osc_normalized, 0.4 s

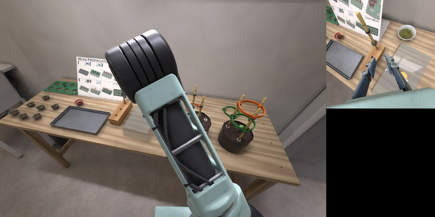R 640 357 201, 47 27 -84, 49 -87 0, 34. Base. Camera 2 137 690, 73 2 -69, 2 -100 0

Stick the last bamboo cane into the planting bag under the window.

[0.132, 0.190, -0.008, 0.000, 0.000, 0.000, 0.50, 0.000, 0.000, 0.000]
